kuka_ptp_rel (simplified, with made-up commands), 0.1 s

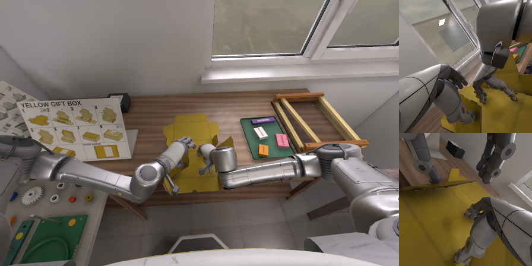R joints 41 41 -87 117 3 -67 82, 496 -60 17, 2 1 -100, 94 34 2, 91, tips 10 -4 133, 25 102 136, 6 104 134, -11 105 131. L joints 54 47 -106 124 -34 -63 106, 476 18 123, 40 -27 -88, -73 49 -48, 67, tips 12 -10 134, 25 -94 135, 6 -94 135, -11 -94 131. Torso joints 809. Base. Camera 127 -6 702, 63 -5 -78, -8 -100 0

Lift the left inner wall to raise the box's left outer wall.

R: GRIP(89.3)
L: PTP_REL {A1 -0.02, A2 0.02, A3 0.04, A4 -0.20, A5 -0.04, A6 0.20, A7 0.10}
L: GRIP(69.1)
L: SET_thumb({thumb_x 0.5, thumb_y 1.8, thumb_z 0.5})
